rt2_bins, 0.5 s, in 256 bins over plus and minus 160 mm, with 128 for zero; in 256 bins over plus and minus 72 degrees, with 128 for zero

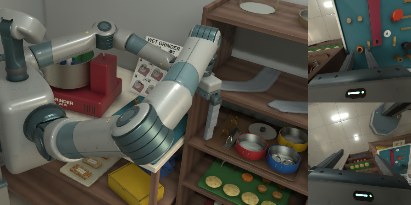R 400 -452 385, 0 0 -100, 0 100 0, 128. L 672 -68 68, 0 0 -100, -35 94 0, 42. Base. Camera -260 -1080 1012, 54 66 -53, 80 -60 7

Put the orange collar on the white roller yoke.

0 128 128 128 128 128 128 0 128 128 99 128 128 128 172 128 128 128
